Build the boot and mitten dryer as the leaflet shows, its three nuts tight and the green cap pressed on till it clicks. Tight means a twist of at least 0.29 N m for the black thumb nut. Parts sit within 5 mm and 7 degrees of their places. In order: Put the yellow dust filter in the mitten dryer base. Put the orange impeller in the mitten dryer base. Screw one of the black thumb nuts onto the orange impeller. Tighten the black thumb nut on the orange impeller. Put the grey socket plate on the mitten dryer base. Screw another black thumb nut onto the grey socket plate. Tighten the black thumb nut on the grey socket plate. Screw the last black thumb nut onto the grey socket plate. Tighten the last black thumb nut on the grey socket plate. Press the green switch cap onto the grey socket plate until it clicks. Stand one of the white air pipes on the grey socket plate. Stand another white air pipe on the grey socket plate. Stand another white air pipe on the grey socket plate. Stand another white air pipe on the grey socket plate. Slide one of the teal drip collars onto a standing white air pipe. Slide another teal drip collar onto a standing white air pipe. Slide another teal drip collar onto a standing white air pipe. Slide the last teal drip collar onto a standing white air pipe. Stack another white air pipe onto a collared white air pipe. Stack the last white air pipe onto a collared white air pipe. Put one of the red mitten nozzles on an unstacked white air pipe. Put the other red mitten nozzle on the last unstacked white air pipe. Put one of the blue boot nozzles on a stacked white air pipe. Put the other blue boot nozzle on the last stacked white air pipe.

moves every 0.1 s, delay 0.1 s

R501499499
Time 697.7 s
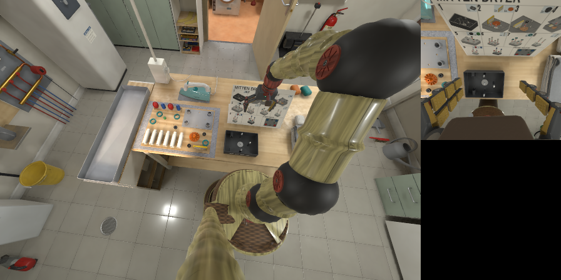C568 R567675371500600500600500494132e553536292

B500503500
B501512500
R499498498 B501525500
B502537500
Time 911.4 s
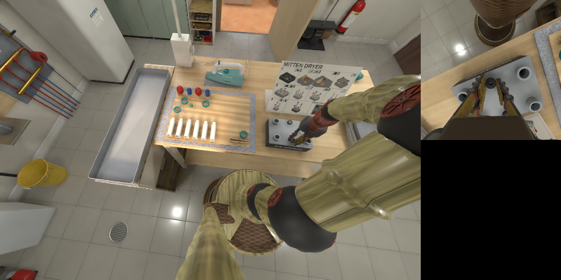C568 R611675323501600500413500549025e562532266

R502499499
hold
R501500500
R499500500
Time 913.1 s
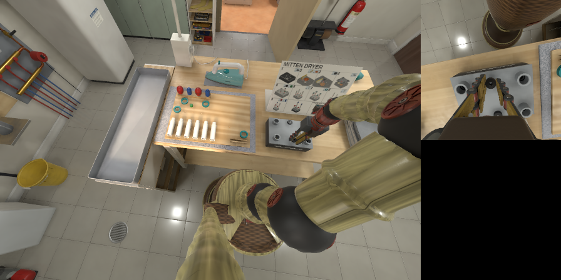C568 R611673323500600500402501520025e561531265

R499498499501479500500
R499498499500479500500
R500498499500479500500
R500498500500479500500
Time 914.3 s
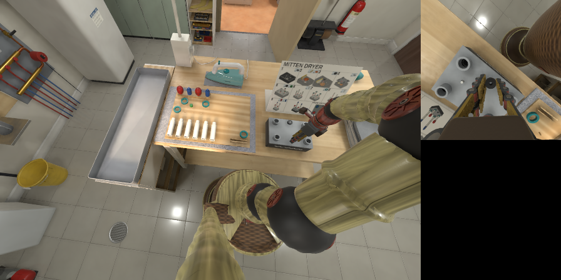C568 R611672323500600500422500437025e561531265

R500498499500479500500
R499498499500479500500
R499498499500479500500
R499498499500479500500
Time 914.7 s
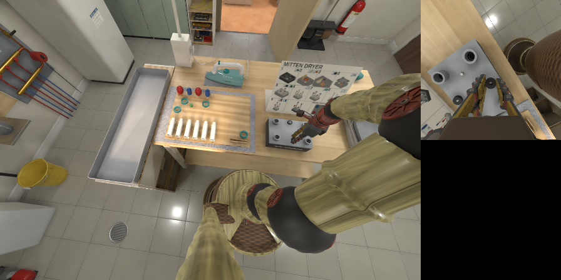C568 R611672323500600500441500419025e561531265

R499498499500479500500
R499498499500480500500
R500498499500480500500
R500498499500479500500
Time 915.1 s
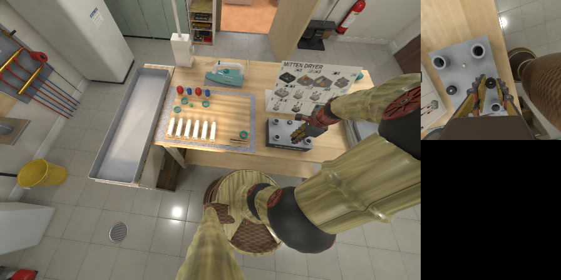C568 R611672323500600500467500406025e561531265

R500498499500479500500
R499498499500479500500
R499498499500479500500
R499498499500479500500
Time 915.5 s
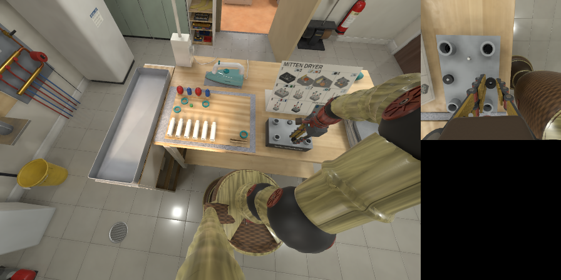C568 R611672323500600500495500400025e561531265

R499498499500480500500
R500498499500480500500e501498502
R500498499501479500500
R500498499501479500500
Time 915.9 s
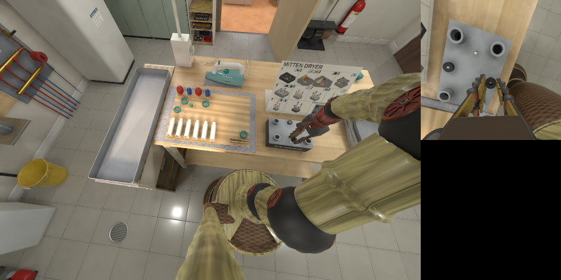C568 R611671323500600500524500403025e561531265

R499499499500479500500
R499498499500479499500
R499498499500479499500
R499498499500479500500
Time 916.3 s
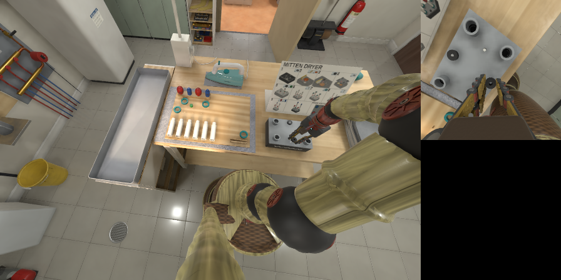C568 R611672323501600500555500416025e560531265

R499498499500479500500
R500498499500480500500
R500498499500480500500
R500498499500479500500
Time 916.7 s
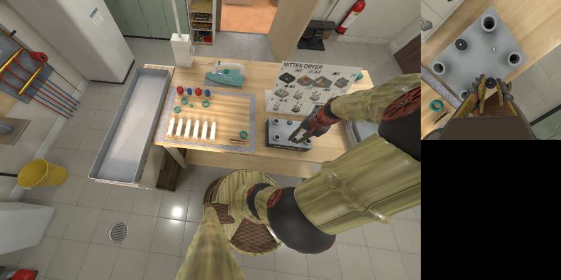C568 R611671323501600500574500433025e561531265

R499498499500479500500
R499498499500479500500
R499498499500479500500
R500498499500479500500
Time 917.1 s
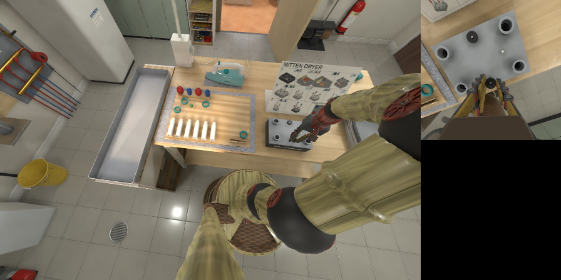C568 R611671323500600500592500461025e561531265

R500498499500479500500
R499498499500479500500
R499498499500480500500
R499498499500480499500
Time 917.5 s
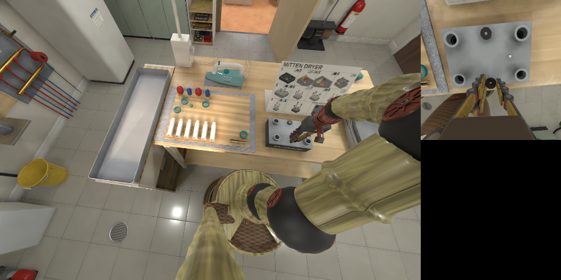C568 R611671323500600500599500489025e561531265

R500498499500479500500
R499498499500479500500
R500498499500479500500
R499498499500479500500
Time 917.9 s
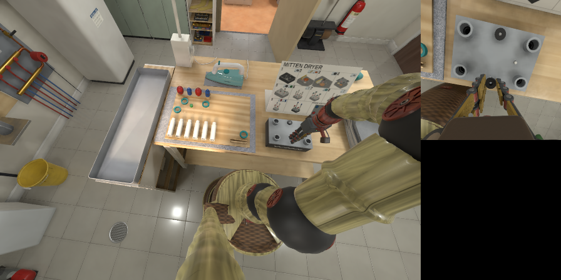C568 R611671323500600500598500518025e560531265

R499498499500479500500
R499498499500479500500
R500498499501479500500
R500498499501481500500
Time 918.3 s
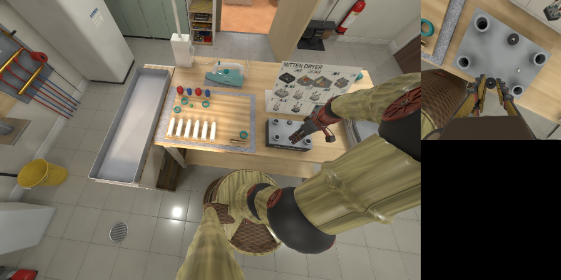C568 R611671323500600500590500543025e560531265

R499498499500488500500
R499498499
hold
hold
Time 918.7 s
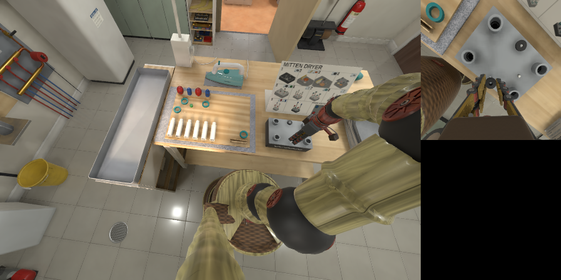C568 R611670323500600500581500558025e560531264

hold
hold
hold
R500498498
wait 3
